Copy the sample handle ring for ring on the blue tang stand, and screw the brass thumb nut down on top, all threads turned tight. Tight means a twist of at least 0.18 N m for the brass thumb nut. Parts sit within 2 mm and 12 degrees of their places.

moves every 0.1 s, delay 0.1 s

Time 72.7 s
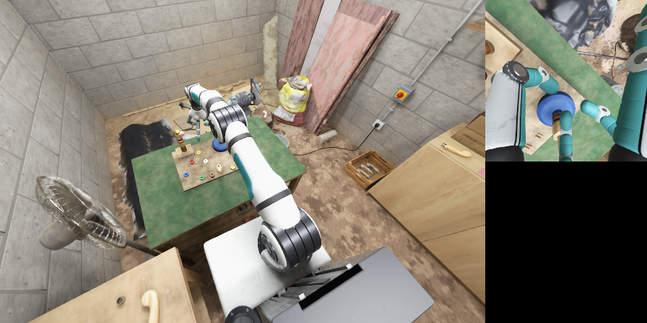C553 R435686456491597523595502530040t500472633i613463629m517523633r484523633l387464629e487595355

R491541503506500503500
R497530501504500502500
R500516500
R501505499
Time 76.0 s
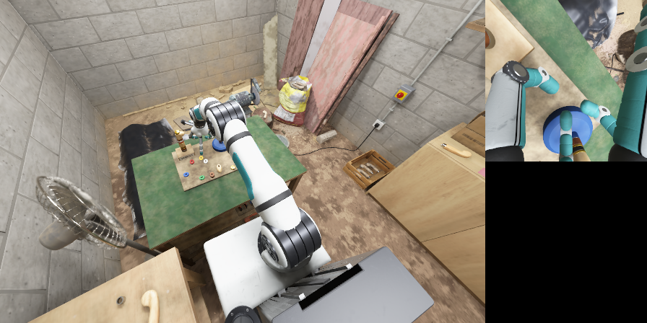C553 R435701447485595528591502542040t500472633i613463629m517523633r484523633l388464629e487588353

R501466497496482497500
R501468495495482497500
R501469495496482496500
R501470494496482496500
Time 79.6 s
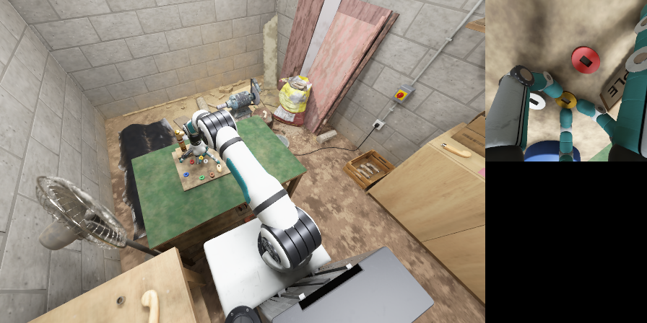C553 R434721418500600500504500600026t500480633i613463629m513517633r487517633l387463629e479596351

Rt500502497i495502505l505502505
Rt500503498i494502505m498497498l506502505
Rt500503499r502498499l506502505
R502495499i497501502l506502505
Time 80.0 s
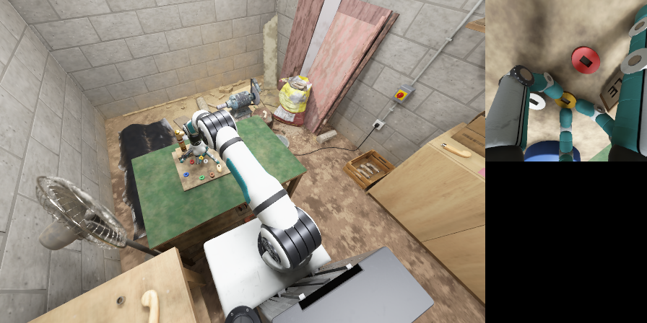C553 R434721418500600500504500600025t500480632i609464633m513517632r488517632l391465633e479596351

R502486499i495502504l506502505
R503473501i494502505m497497498r502497498l506502504
R505460504t500504497i494502504
R508453506500499500500t500505497i494502504m496496498r503496498l504501502
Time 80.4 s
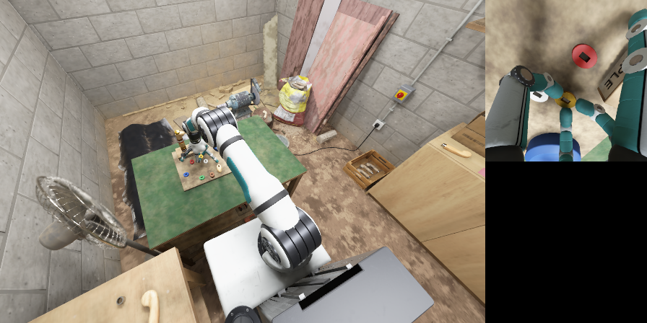C553 R435715418500600500504500600025t500480632i604466637m513516632r488517632l398467638e480591350

R512452509m496496497l506502504
R515454512i494502504l507502504
R518456515500499500500i494502504r503496497l507502504
R521458517
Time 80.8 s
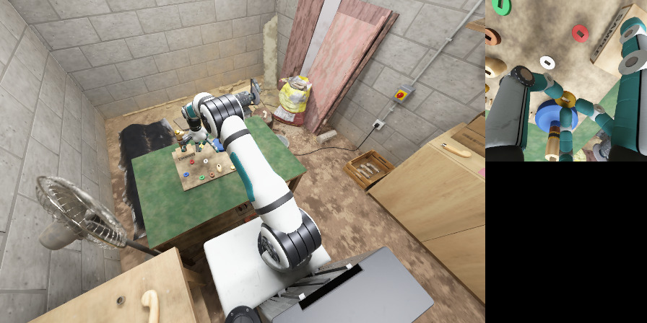C553 R439695422500600500503500600025t500480632i598468641m512516633r488517633l404469642e485579348

R524459520l504501502
R525462522499499500500
R527465523
R529469524
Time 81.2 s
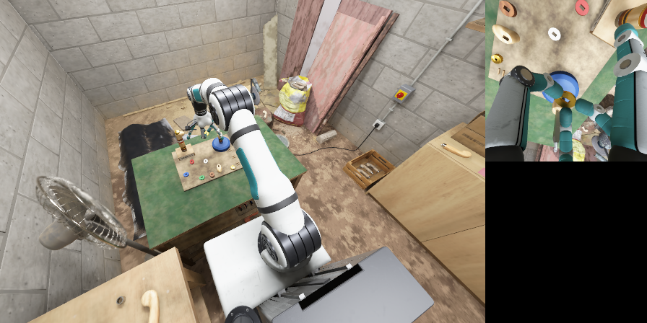C553 R449678431500600500502500600025t500480633i593470644m512516633r488516633l409471644e492573348

R530473525
R527483522
R520495516
R512501509
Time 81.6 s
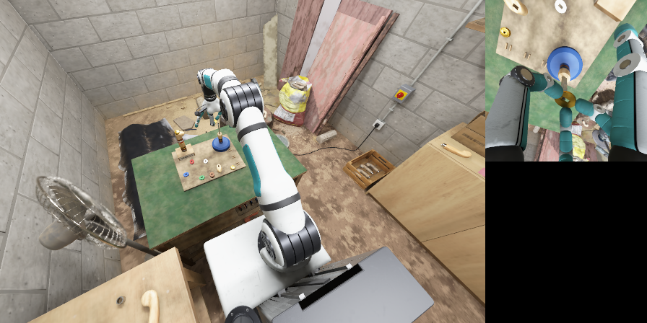C553 R461667442499600500501500600025t500480633i593470644m512516633r488516633l410471645e498574351

hold
R501499500501499500500
hold
hold
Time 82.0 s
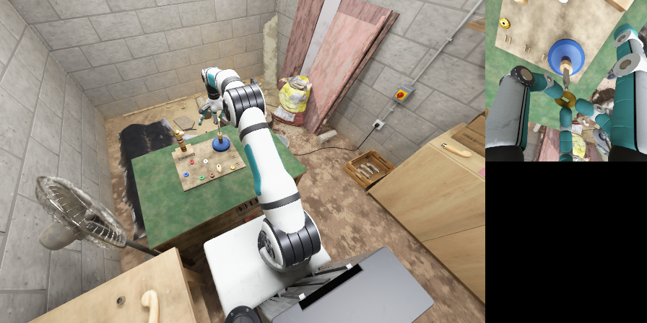C553 R463667444500600500501500600025t500480633i593470644m512516633r488516633l410471645e499576352

R501505499500502498500
R500511500501503498500
R500512500501502499500
R501510499
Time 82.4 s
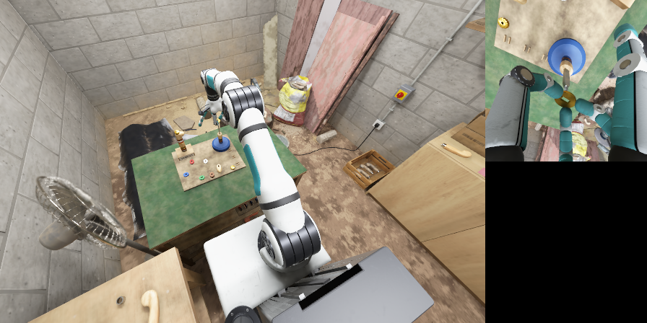C553 R463670444501600501503499600025t500480633i593470644m512516633r488516633l410471645e498577353

R502509499
R502508499
R501507499
R501508499
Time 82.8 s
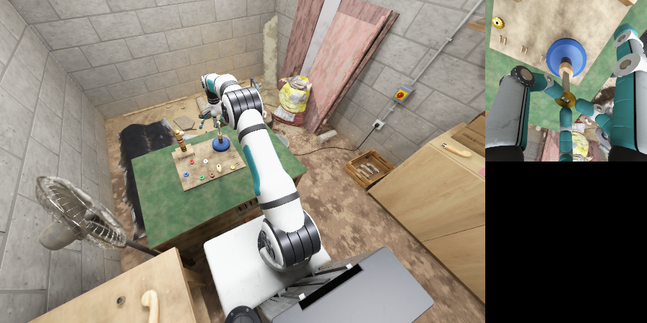C553 R463674444502600501504499600025t500480633i593470644m512516633r488516633l410471645e498579354

R501509500
R501511500
R501515499
R501521499
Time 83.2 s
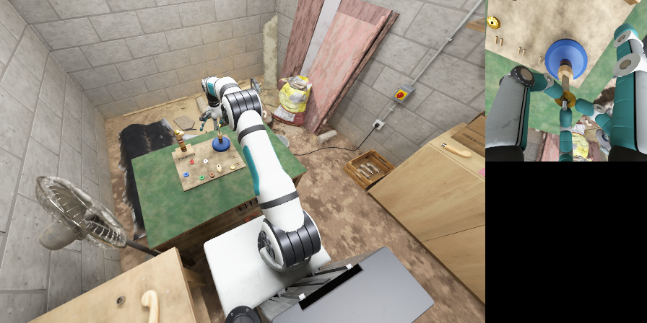C553 R463679444502600501504499600025t500480633i593470644m512516633r488516633l410471645e497581355

R501525499
R501526499t500504498m498497498r503497498l501500500
R501521499500500500500t500501499m499499499r501499499
R501514499t500499500m500501500r500501500l499500500
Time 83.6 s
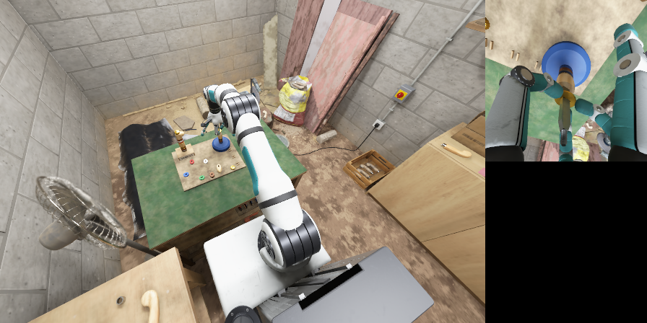C553 R463689444502600501504499600025t500480633i593470644m512516633r488516633l410471645e497586356

R501506499r499501500l499500500
Rt500499500m501501500
Rt500497500i506498496m502503500r498503500l493498496
Rt500494500i511496493m504505500r496505500l487496492
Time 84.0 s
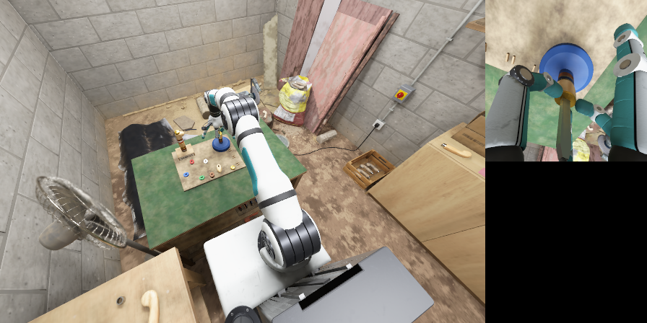C553 R463694444502600500504499600026t500479633i593470644m512517633r487517633l410471645e496588357

Rt500494500i512496492m504505500r497505500l487496492
Ri511497492l487496491
Rl489496491
R501493500i504499496l491497493
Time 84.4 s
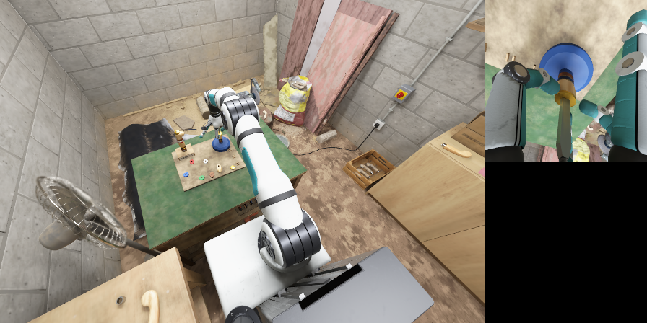C553 R463694444502600501504499600038t500473633i605466636m516522633r484522633l396467637e496588357

R501481500
R502466499i504498496
R502455498i504498497
R498454492
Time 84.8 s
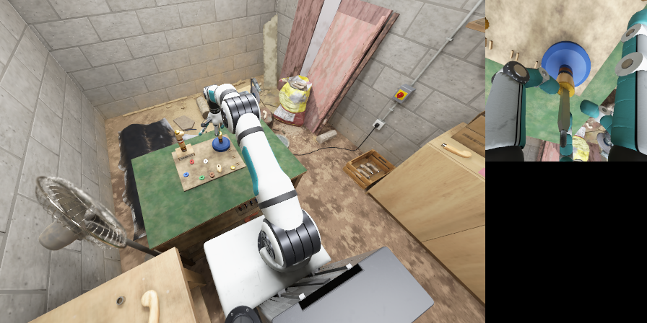C553 R463686444502600501504499600039t500472633i605466636m517523633r484522633l388463630e497584356

R492461479500501499500i504499497
R486479467i505499495
R483503460500502498500
R484524461500502498500
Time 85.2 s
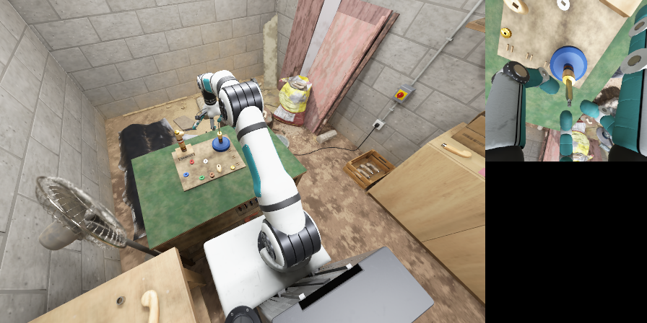C553 R460670436503600501504499600039t500472633i610464632m517523633r484522633l387463629e496571348

R486535467500502498500i502499498
R489541473500502498500i502499498
R492546479500502498500
R495548485501502499500i504499496
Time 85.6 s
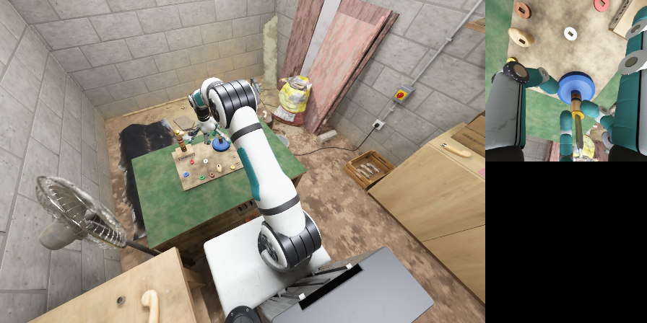C553 R453685422506600501508498600039t500472633i609465633m517523633r484522633l387463629e491569345

R497548489501502499500
R498542493
R500534497
R501521498
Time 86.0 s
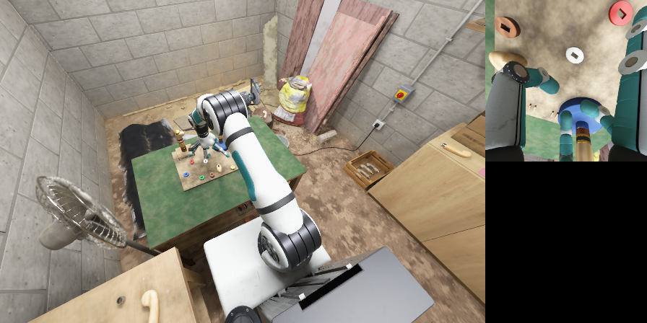C553 R451705417509600502510497599040t500472633i609465633m517523633r484522633l388463629e486578348

R501508499500501500500
hold
hold
R502499499
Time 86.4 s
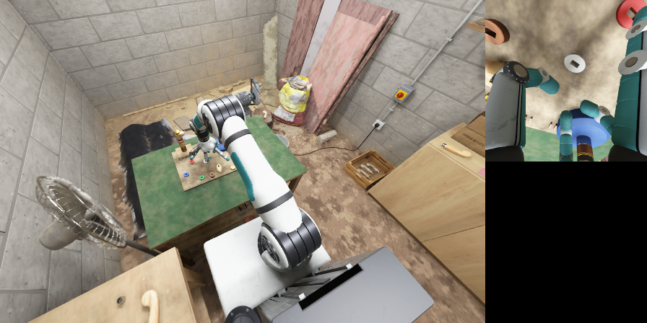C553 R451711417509600502511497599040t500472633i609465633m517523633r484522633l388463629e485582349

R502502499
R501507500
R501511500
R501512500
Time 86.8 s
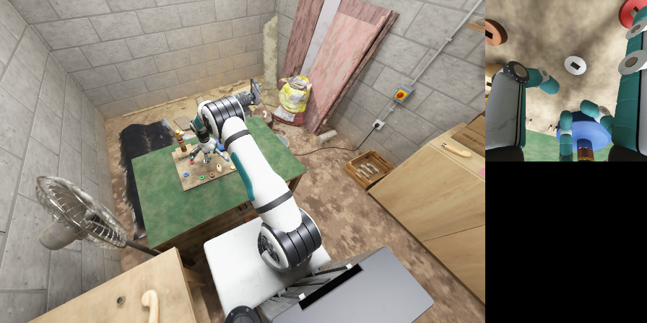C553 R451714417509600502511497599040t500472633i609465633m517523633r484522633l388463629e485583350

R501509500
R501507499
R501505499i502499498
R502503498i502499498
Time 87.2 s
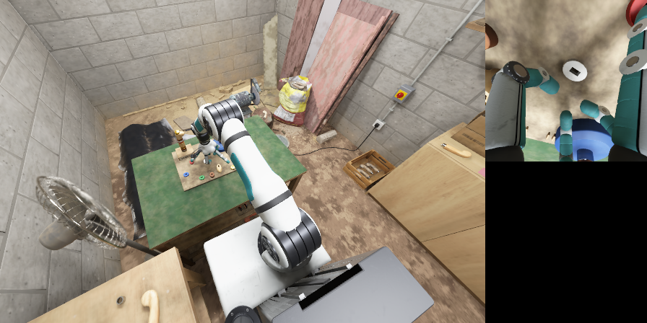C553 R450717417508600502511498599040t500472633i611464631m517523633r484522633l388463629e484586351

R503502495i502499498
R503501491i503499497
R503500487i502498497
R504500485i502498497
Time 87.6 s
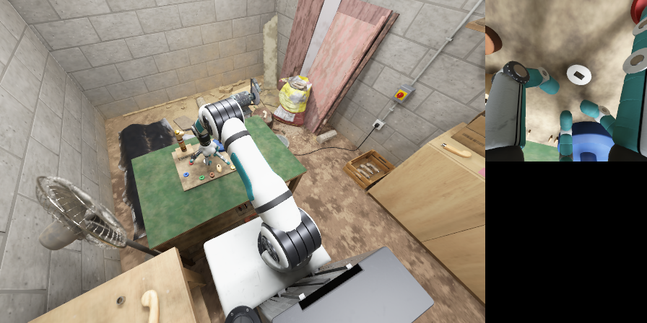C553 R451718415507600502512498599040t500472633i614464629m517523633r484522633l388463629e485585350

R504500486i502498497
R504500487500499499500i501498498
R503500489
Ri501499498
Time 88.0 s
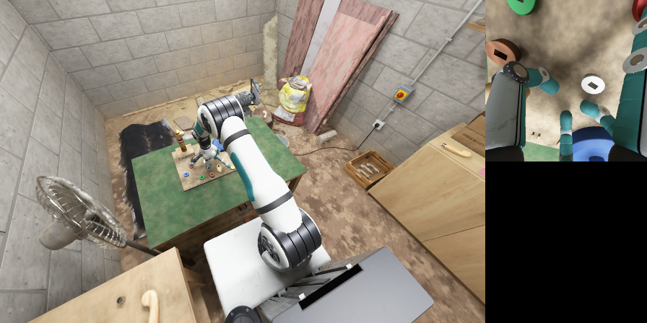C553 R452718409508600502511497599040t500472633i614463628m517523633r484522633l388463629e484582349

R502498497
R502494498i501499499
R500487499500498499500i500499499
R496480499500496500500i501500498
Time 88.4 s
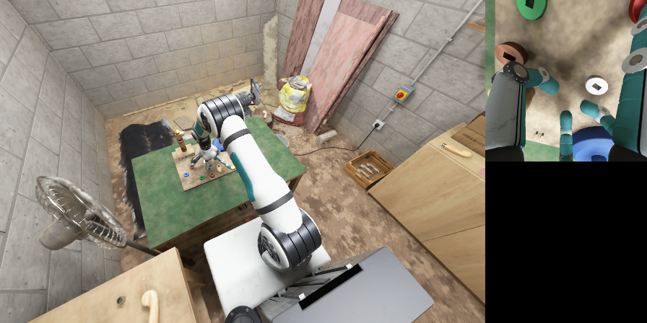C553 R452717408508600502510498599040t500472633i613463629m517523633r484522633l388463629e485580348

R487477497500493501500i500501500
R475478494500488502500
R466484492499484503500
R463493491498483503500
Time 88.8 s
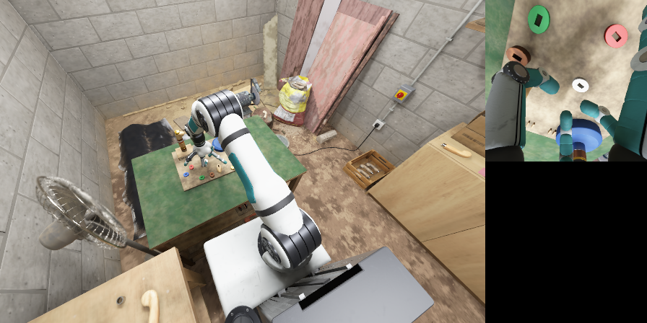C553 R444708406506600503496498600040t500472633i613463628m517523633r484522633l388463629e483575344

R463503491498484503500
R464509492498485503500
R470513493499487503500
R481515495499492502500
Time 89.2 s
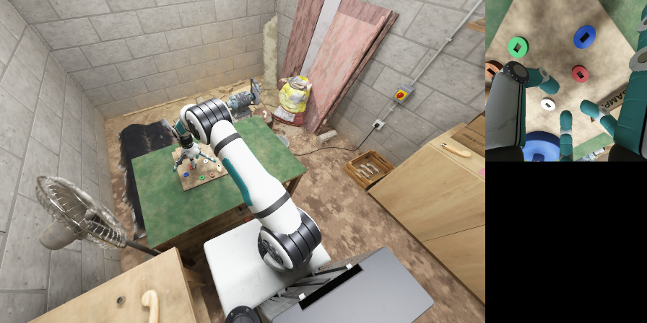C553 R427710403502600501472500596040t500472633i613463629m517523633r484522633l388463629e477580342

R492511497500496502500
R498504499
hold
hold
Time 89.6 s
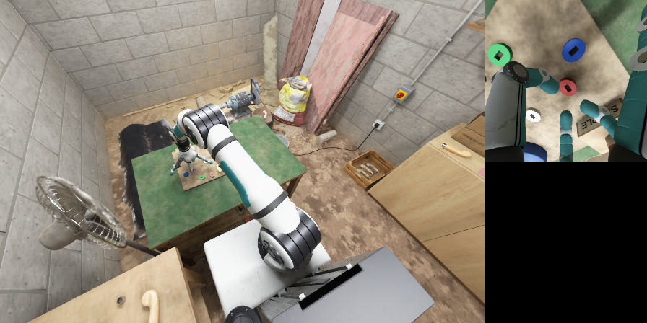C553 R423714402500600500467500594040t500472633i613463629m517523633r484522633l388463629e474585342

R500504499
R498510498
R498513498
R500511499500500500500
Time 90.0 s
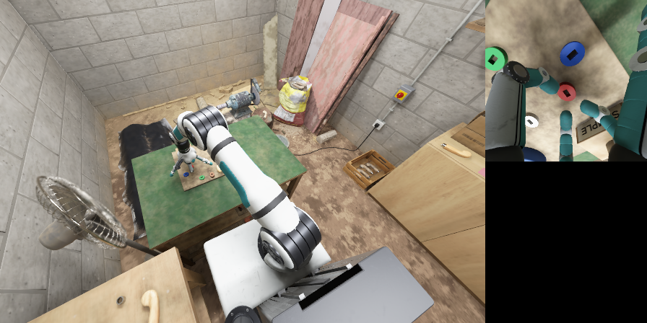C553 R423717401500600500467500594040t500472633i613463629m517523633r484522633l388463629e473586343

R501508499
R501505499t500502500m499499500r501498500
R501503499t500506500m497496500r503496500
Rt500509500m495493500r505493500
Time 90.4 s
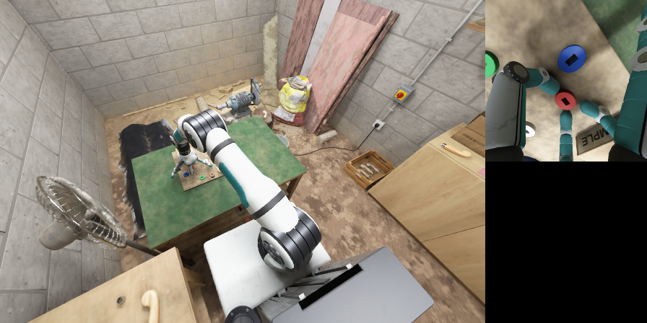C553 R422721401500600500467500594038t500473633i613463629m516522633r484522633l388463629e472590343

Rt500510500m493491500r506491500
Rt500501499i499500501m499498499r501498499
Rt500501497i496501504m499498497r502498497l502501502
Rt500504495i494502505m498497495r503497495l506502505
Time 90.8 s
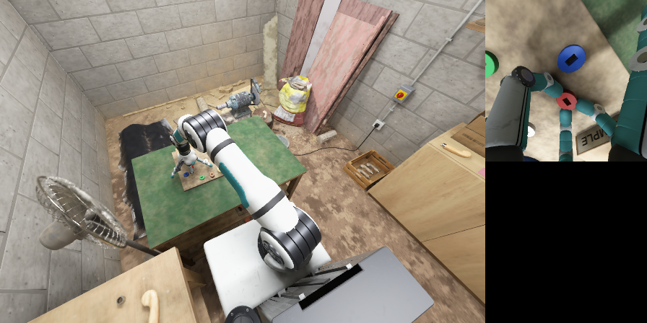C553 R422721401500600500467500594027t500479633i613463629m513518633r487517633l388463630e472590344

R502499500t500504497i494502505m497497497r503497497
R502490501t500505497i494502505l506502505
R504480502t500504498i494502505l506502505
R510469508i494502505l506502505
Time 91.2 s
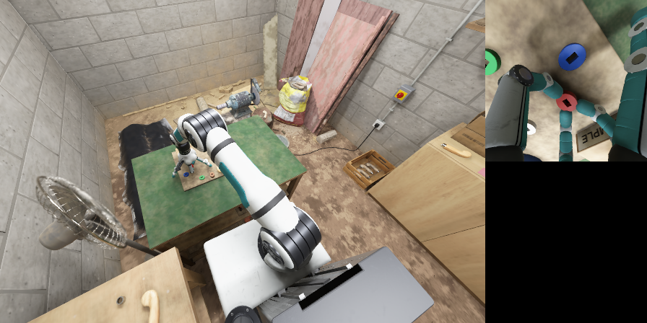C553 R423719402500600500467500594026t500479631i606466635m513517632r487517632l394466635e473589343

R516462515i494502504l506502504
R521460521i494502504l506502504
R523461523i494502504l506502504
R525463525i494502504l506502504
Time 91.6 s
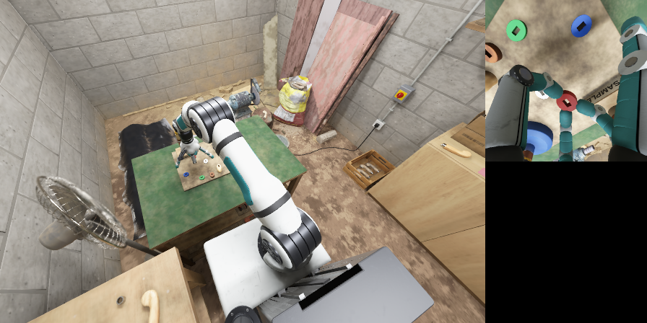C553 R430703409499600500467499594026t500479631i599468640m513517632r487517632l401468640e478580343

R525464525
R526466526
R527466526500499499500
R528467527
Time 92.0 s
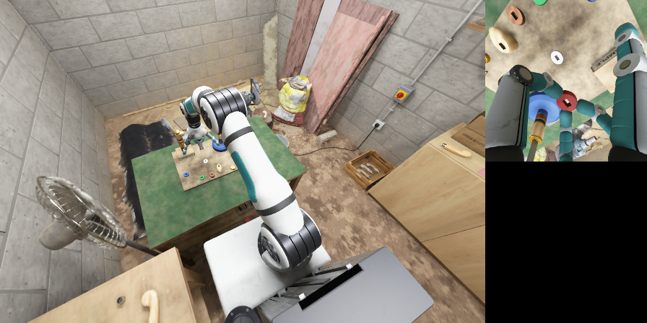C553 R441688420500600500467500594026t500479631i594470644m513517632r487517632l406470643e486573345

R528468527
R529470528
R529471529500500500500
R529473529
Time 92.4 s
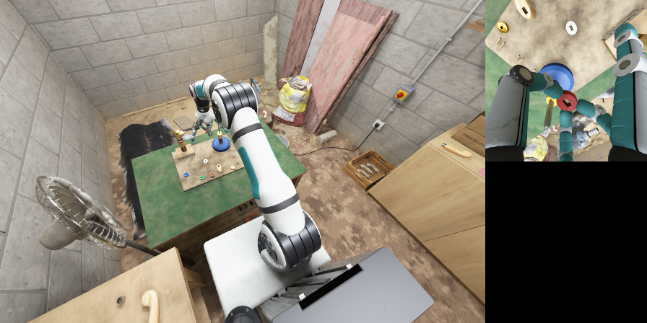C553 R453674433500600500466500594026t500479631i594470644m513517632r487517632l406470643e493571347

R528477527
R522487521
R515495514
R508499506
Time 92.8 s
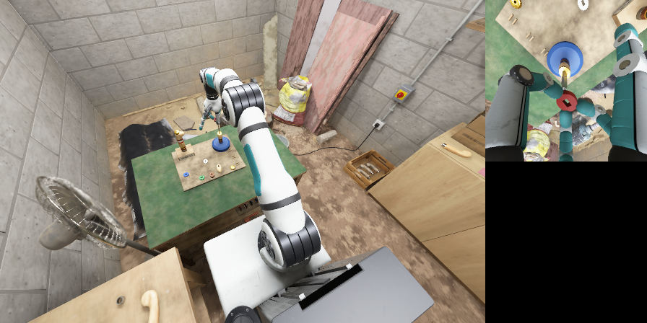C553 R463666443500600500466500594026t500479631i594470644m513517632r487517632l406470643e498574351

hold
hold
hold
hold
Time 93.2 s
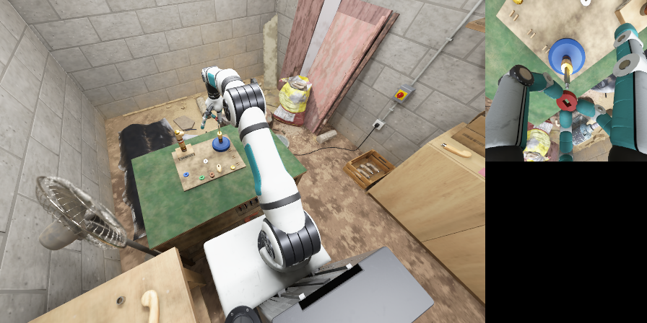C553 R464666444500600500466500594026t500479631i594470644m513517632r487517632l406470643e499575352

R501506500500501500500
R501512499500502500500
R501514499500502500500
R501512499
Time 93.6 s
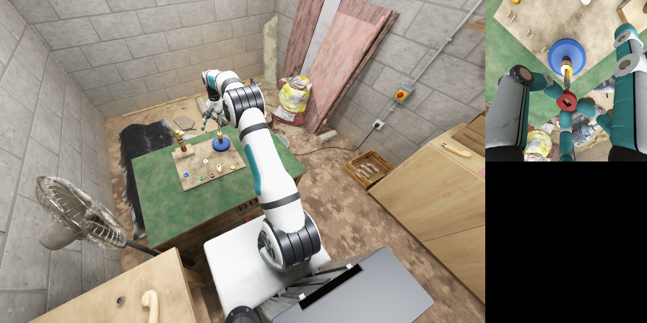C553 R464670444500600500468500595026t500479631i594470644m513517632r487517632l406470643e499577353

R501510499
R501508499
R501507499
R501507499
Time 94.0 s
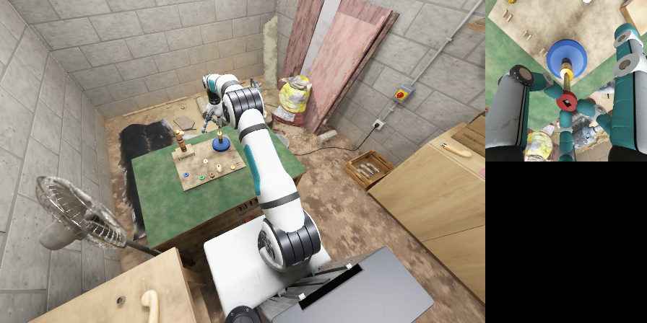C553 R464675444500600500468500595026t500479631i594470644m513517632r487517632l406470643e498579354

R501508499
R501510499
R501515499
R501519500
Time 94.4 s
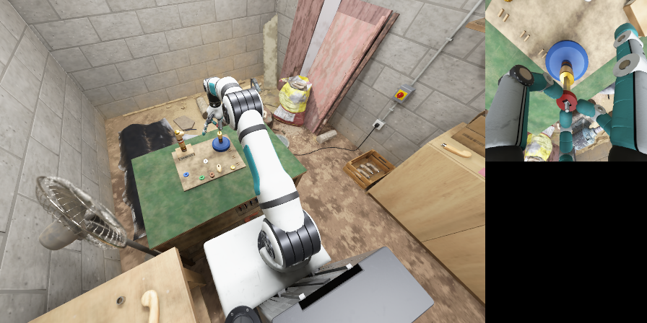C553 R464679444500600500468500595026t500479631i594470644m513517632r487517632l406470643e498580355

R501523500
R501526499t500503499m498497499r502498499
R501521499t500501500m499499500r501499500
R501514499t500499500m500501500r500501500
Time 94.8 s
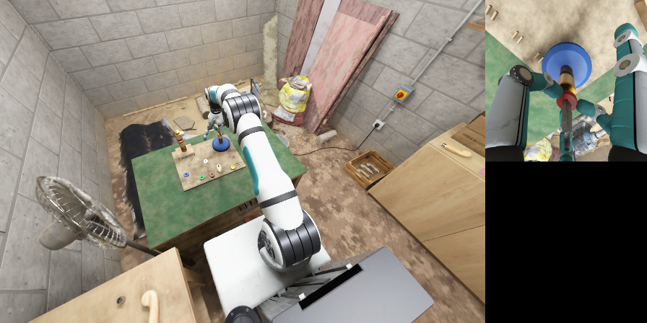C553 R464690444500600500468500595026t500479632i594470644m513517632r487517632l406470643e497586357

R501506499
Rt500499499m501501499r499501499
Rt500499499
Rt500497500m502503500r498503500
